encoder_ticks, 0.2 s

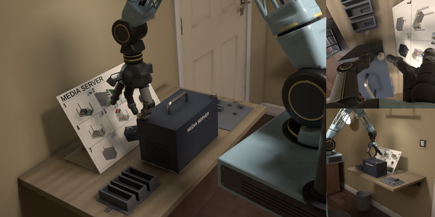R joints 1 28 11 117 -8 36 21, 630 73 204, 0 0 -100, 99 -11 0, 33, tips 0 -29 176, 30 118 163, 0 27 178, -30 117 163. Torso joints 571. Base. Camera -271 776 796, 66 -59 -46, -70 -71 -8
2065,2371,2168,3374,1953,2456,2287,33,0,-29,176,30,118,163,0,27,178,-30,117,163,571,0,0,2048

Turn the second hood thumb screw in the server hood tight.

2132,2380,2252,3374,1884,2464,2070,33,0,-29,176,30,124,157,0,27,178,-30,124,158,571,0,0,2048
